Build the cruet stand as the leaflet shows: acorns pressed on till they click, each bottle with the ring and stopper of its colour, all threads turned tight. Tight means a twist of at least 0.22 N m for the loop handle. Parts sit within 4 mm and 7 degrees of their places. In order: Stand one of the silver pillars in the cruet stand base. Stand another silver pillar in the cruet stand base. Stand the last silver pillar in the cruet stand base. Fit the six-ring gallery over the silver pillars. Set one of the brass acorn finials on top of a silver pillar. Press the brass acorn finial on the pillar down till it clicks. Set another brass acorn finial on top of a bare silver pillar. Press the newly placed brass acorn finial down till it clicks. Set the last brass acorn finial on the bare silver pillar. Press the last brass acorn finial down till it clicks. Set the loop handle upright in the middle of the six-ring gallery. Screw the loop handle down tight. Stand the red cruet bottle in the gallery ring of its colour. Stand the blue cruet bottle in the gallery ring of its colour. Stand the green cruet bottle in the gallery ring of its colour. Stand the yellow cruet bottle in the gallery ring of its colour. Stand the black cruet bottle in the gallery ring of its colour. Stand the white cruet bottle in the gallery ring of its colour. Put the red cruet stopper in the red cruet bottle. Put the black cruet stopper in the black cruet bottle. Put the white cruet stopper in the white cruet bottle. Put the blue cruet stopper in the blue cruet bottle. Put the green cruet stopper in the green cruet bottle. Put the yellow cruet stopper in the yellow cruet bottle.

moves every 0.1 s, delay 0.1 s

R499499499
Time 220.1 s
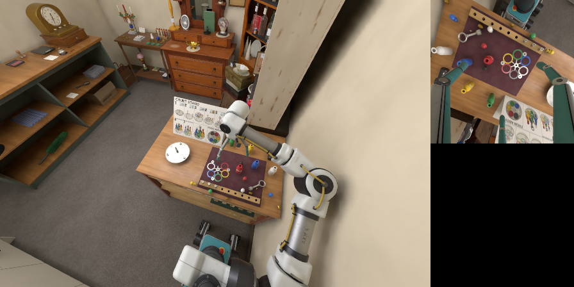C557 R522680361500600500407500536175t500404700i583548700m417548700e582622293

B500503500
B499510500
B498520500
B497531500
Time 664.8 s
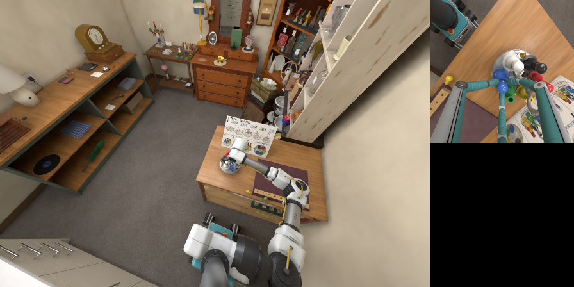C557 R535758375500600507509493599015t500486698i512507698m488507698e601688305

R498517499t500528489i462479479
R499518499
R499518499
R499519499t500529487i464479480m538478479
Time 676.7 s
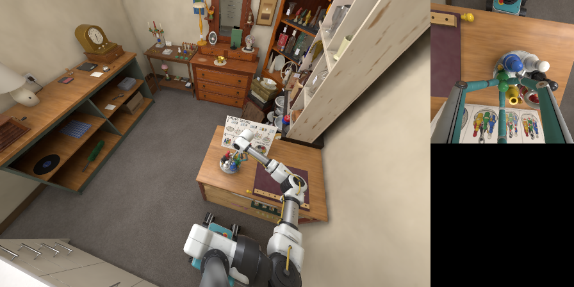C557 R545754384497600497424500565023t500484698i517510698m484509698e598681309

R512463455500510496500t500493501i505502501m495503501
R518472438500514495500i500500501
R522484426499516494500
R523493423499517494500
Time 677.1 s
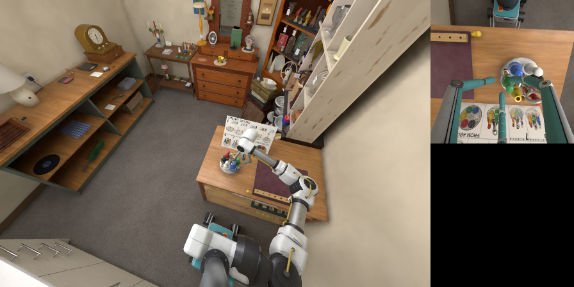C557 R550743369501600498433502574038t500475699i523513700m478512699e612678300

R521504427499516494500
R519514434499516495500
R516528441499515495500e526514463
R514540449500515495500e519520466
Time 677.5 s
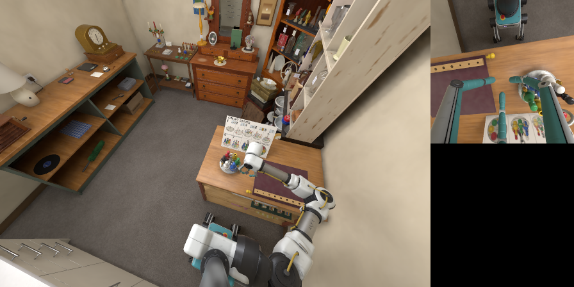C557 R558744346507600497448506585038t500475699i522513700m478512699e623681287

R510555458500515494500e512526471
R507564468501515494500e505532476
R504567479501513495500
R502563488501511496500
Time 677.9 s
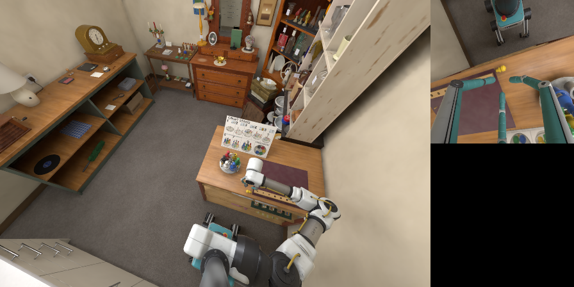C557 R562762333513599496464508593038t500475699i522513700m478512699e625691279

R500549494501507497500
R499534497
R499518499
hold
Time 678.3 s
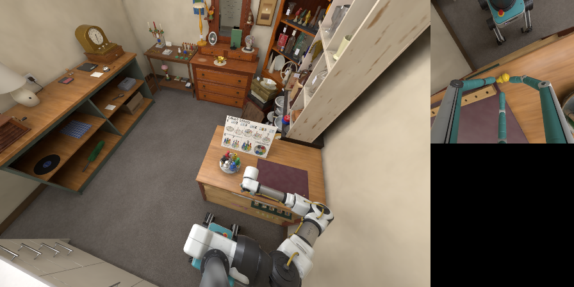C557 R563778331515599496472509596038t500475699i522513700m478512699e623698277

R499501500500500500500
hold
hold
hold
hold
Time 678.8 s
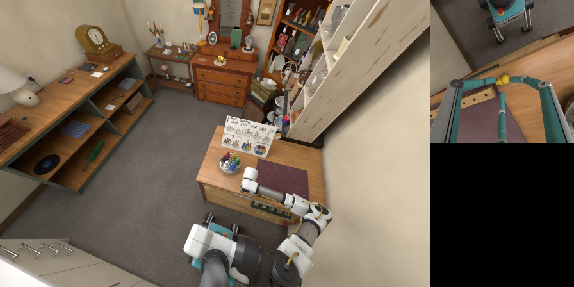C557 R563780331515599496472509596038t500475699i522513700m478512699e623698277

R498505500
R497510500501500500500
R496516500
R497516500
R498515500
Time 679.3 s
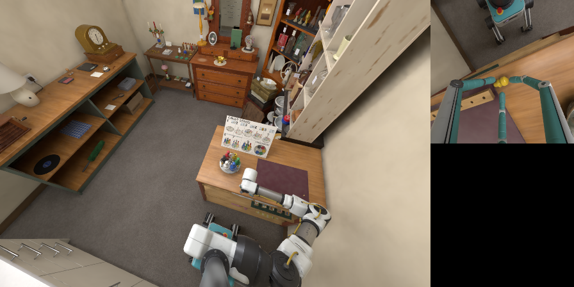C557 R562785331515599496472508596038t500475699i522513700m478512699e622700277

R499513500
hold
hold
R499500499
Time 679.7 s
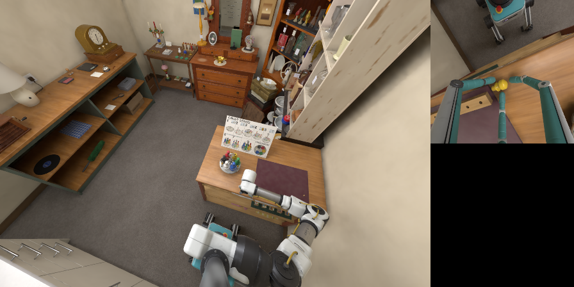C557 R562787331515599497472508596037t500475699i521513699m478512699e621702277

R499500499i501500500
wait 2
Rt500504501m505498501
hold
Rt500505501m505497501
Rt500507500m506496500
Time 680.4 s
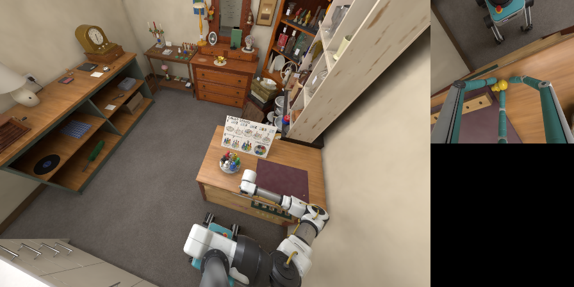C557 R562787331515599497472508596030t500480700i521513699m483510700e621702277

Rt500507499m506496499
Rt500508498m507496498
Rt500509498m508493497
Rt500509498m508491497
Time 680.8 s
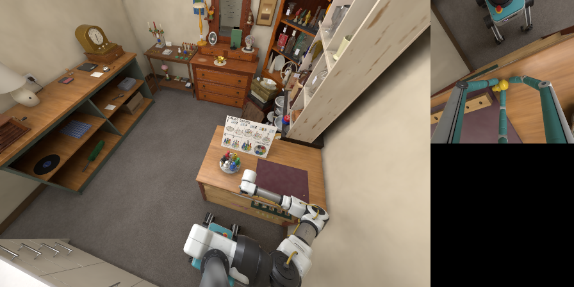C557 R562787331515599497472508596027t500484700i521513699m486511701e621702277

Rt500509498m507489497
Rt500510497m506487496
Rt500511497m506487497
hold
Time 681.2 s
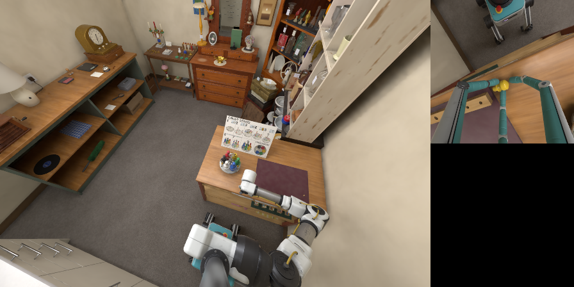C557 R562787331515599497472508596026t500485700i521513699m484510701e621702277

hold
R499495500
R499491500
R499487500t500501499
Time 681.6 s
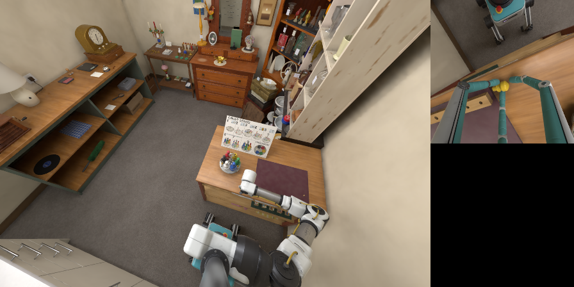C557 R562787331515599496472508596027t500486700i522513699m482510702e621701277

R499486500t500502499
R499489499
Rt500509498
Rt500510497
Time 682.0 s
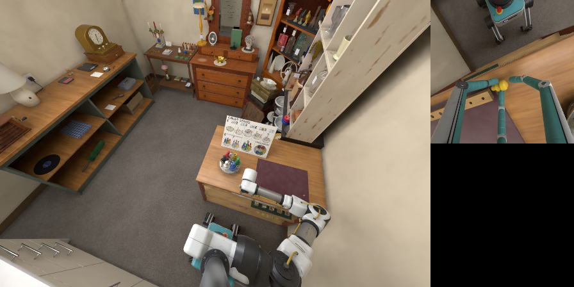C557 R562783331515599497472508596028t500483700i522513699m483508701e622700277

Rt500511497
hold
hold
R498486500500496499500e504490502
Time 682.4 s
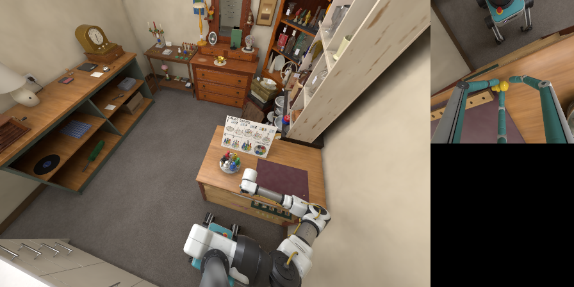C557 R562783331515599496472508596028t500485700i522513699m482509701e622700277

R499474501500490498500
R505464505500474493500
R512465510498457489500
R520474516496445484500
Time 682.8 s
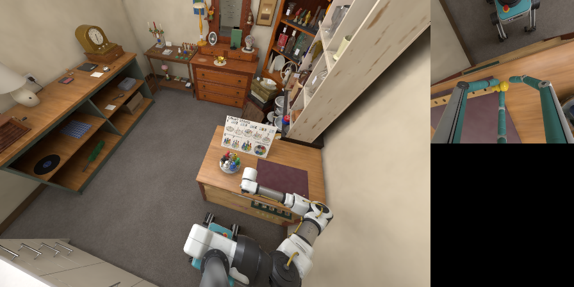C557 R564774333521598501450510586028t500485700i522513699m482509701e623694280

R525485521493441481500e502470516
R527495522490441479500e499472517
R527499523487442477500e497473518
R526500522485443475500e495475518
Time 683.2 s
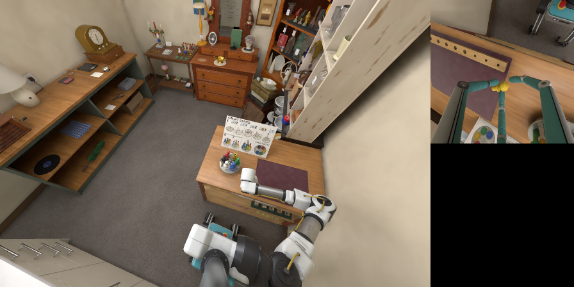C557 R576770342541590513411536527028t500485700i522513699m482509701e623685286

R526500521483444474500e493476518
R525501520480446472500e490474521
R525501520478448470500
R524501520475450468500
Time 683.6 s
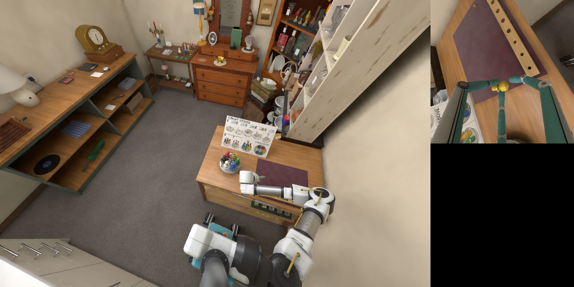C557 R585770350556579525430562464028t500485700i522513699m482509701e619676293

R524501521473452467500
R525501521471455465500e482489520
R526502521469457464500e487502512
R526503520467460463500e491519504
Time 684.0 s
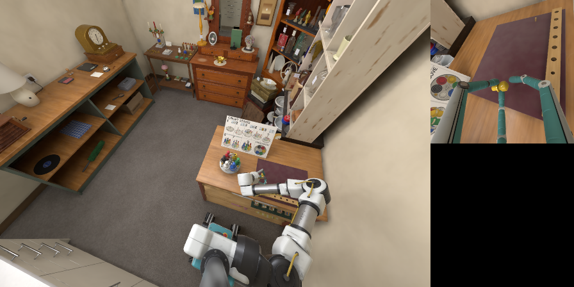C557 R595770357570563534487558420028t500485700i522513699m482509702e613672300

R526504521465462461500e495530497
R526505521464465460500e495532496
R527506522463468459500e495536493
R529507523461471458500e494537492
